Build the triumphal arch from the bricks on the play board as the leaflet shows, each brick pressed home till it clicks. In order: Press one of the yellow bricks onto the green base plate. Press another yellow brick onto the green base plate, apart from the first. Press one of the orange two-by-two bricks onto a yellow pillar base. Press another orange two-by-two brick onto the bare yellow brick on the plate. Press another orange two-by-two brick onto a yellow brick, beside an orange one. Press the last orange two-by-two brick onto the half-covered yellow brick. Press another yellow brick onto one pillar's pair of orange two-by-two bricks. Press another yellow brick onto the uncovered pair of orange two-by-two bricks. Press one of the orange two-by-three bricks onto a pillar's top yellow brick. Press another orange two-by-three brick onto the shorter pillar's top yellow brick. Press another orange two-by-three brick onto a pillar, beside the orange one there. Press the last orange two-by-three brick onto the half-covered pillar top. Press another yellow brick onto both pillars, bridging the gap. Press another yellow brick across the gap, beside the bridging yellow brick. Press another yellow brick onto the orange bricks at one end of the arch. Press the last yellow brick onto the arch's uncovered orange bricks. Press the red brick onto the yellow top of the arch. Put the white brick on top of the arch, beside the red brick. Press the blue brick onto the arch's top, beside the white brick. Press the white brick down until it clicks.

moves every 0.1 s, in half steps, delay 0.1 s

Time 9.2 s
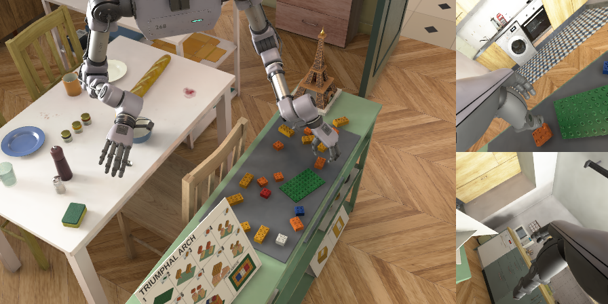C547 R408791511471571436520439423096t515488623i526605624m505606625r484606622l460602603e369791625 L581863588500600500420500560042t516479624i523423625m505422624r489460565l473462558e528789673

L469532497500538500500t500501500
L466528497499538501500
L469524497499538501500
L467522499500538500500
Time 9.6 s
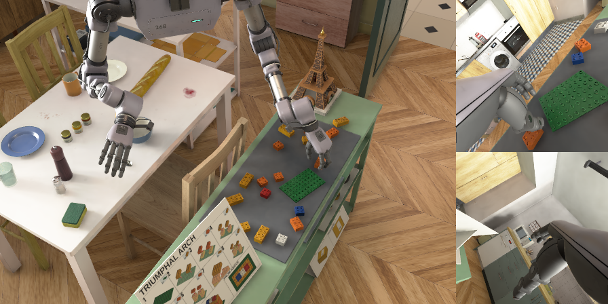C547 R408791511471571436520439423096t515488623i526605624m505606625r484606622l460602603e369791625 L574870587500600500440500580048t515485624i523422625m505422625r489460566l473462559e526789673

L469518497500538500500
L467514496500538500500
L467512496500538500500
L467510496500538500500
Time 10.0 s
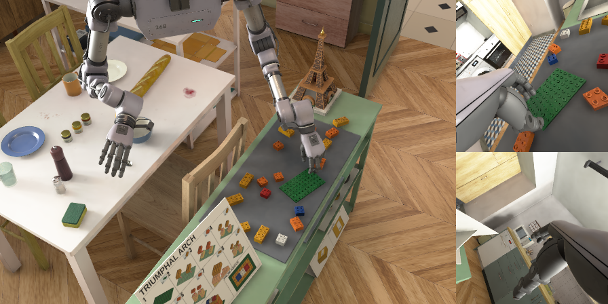C547 R408791511471571436520439423096t515488623i526605624m505606625r484606622l460602603e369791625 L567874586500600500465500594048t515485624i523422625m505422625r489460566l473462559e526789673

L467508499500540500500
L469504497500540500500
L469502497501538501500
L469502497501538501500
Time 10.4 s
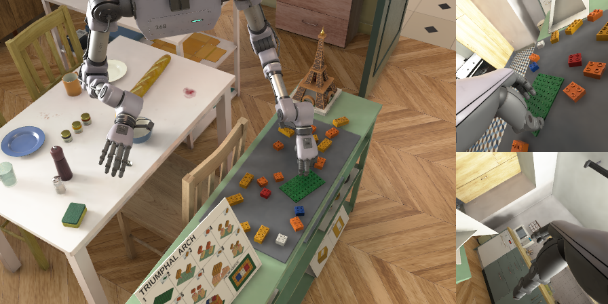C547 R409791511471571436520439423096t515488623i526605624m505606625r484606622l460602603e369791625 L560876586501600499492501600048t515485624i523422625m505422625r489460566l473462559e527789673

L469502497500540500500
L467500496500540500500
L467500496501538501500
L467500496501538501500
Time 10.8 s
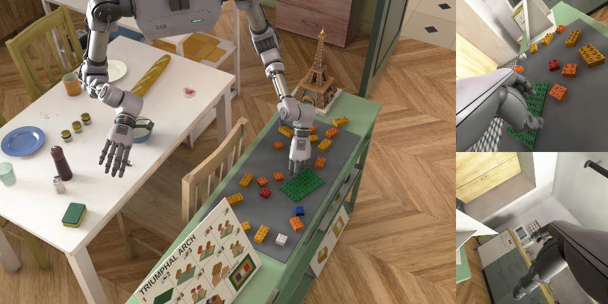C547 R409791511471571436520439423096t515488623i526605624m505606625r484606622l460602603e369791625 L554876585501600500521500598048t515485624i523422625m505422625r489460566l473462559e529789672

L467500499500538500500
L467500499499538501500
L467498496500538503500
L469498497501538501500
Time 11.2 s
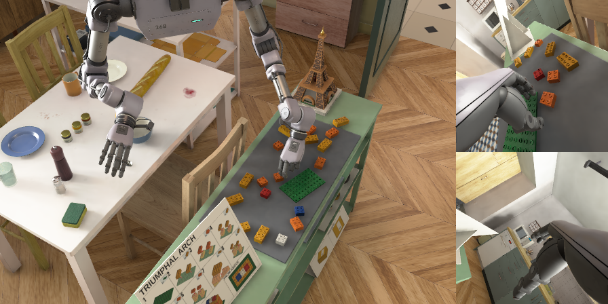C547 R408791511471571436520439423096t515488623i526605624m505606625r484606622l460602603e369791625 L547876585501600500547500588048t515485624i523422625m505422625r489460566l473462559e529790669

L469498497500538500500
L469500497500538500500
L467498496500538500500
L467498496501538501500
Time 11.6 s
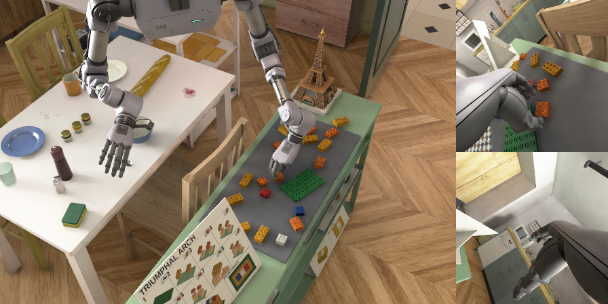C547 R408791511471571436520439423096t515488623i526605624m505606625r484606622l460602603e369791625 L540876584500600499570500572048t515485624i523422625m505422625r489460566l473462559e528792664

L469498497501538501500
L469496497500538500500
L466496497500538500500
L467496496501538499500
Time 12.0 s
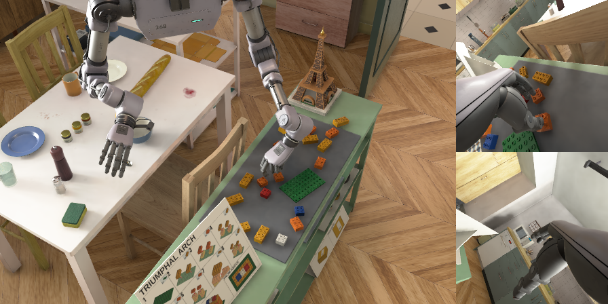C547 R409791511471571436520439423096t515488623i526605624m505606625r484606622l460602603e369791625 L533875583500600499587500549048t515485624i523422625m505422625r489460566l473462559e525794659

L467494496503538500500
L467494496501538501500
L469494497500538500500
L467494496500538500500
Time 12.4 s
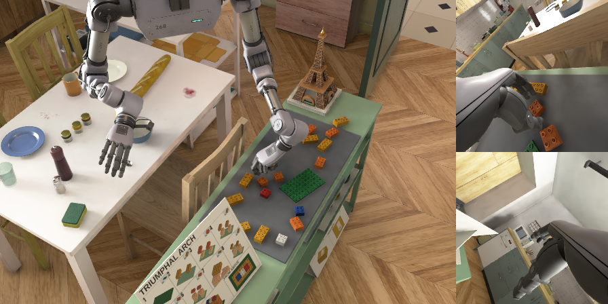C547 R409791511471571436520439423096t515488623i526605624m505606625r484606622l460602603e369791625 L526874583500600500597500523048t515485624i523422625m505422625r489460566l473462559e519796652

L466496497501536501500
L466494497500538500500
L469494497501538499500
L469496497501538499500
